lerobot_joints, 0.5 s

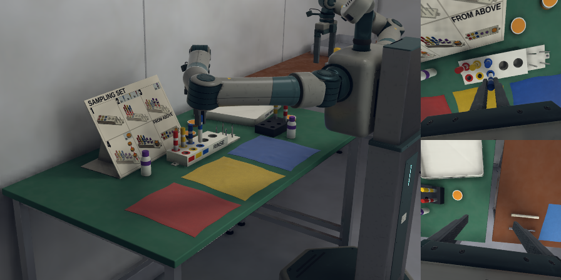R joints 106 76 -74 122 -70 113 -129, 419 -429 259, 0 0 -100, 0 -100 0, 128. L joints 97 63 -88 117 97 -96 54, 517 351 141, 0 0 -100, 0 -100 0, 18. Torso joints 614. Base. Camera -820 2006 899, 57 -73 -36, -79 -62 1
{"right_j1.pos": 105.6, "right_j2.pos": 75.6, "right_j3.pos": -74.4, "right_j4.pos": 121.7, "right_j5.pos": -69.5, "right_j6.pos": 113.3, "right_j7.pos": -129.1, "right_grip.pos": 100, "left_j1.pos": 97.5, "left_j2.pos": 62.6, "left_j3.pos": -87.7, "left_j4.pos": 116.6, "left_j5.pos": 97.2, "left_j6.pos": -96.3, "left_j7.pos": 54.3, "left_grip.pos": 14, "t1.pos": 613.6, "forward.pos": 0.0, "left.pos": 0.0, "turn_left.pos": 0.0}

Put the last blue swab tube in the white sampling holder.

{"right_j1.pos": 105.6, "right_j2.pos": 75.6, "right_j3.pos": -74.4, "right_j4.pos": 121.7, "right_j5.pos": -69.5, "right_j6.pos": 113.3, "right_j7.pos": -129.1, "right_grip.pos": 100, "left_j1.pos": 95.9, "left_j2.pos": 62.9, "left_j3.pos": -88.1, "left_j4.pos": 117.1, "left_j5.pos": 95.7, "left_j6.pos": -95.0, "left_j7.pos": 54.3, "left_grip.pos": 9, "t1.pos": 613.6, "forward.pos": 0.0, "left.pos": 0.0, "turn_left.pos": 0.0}
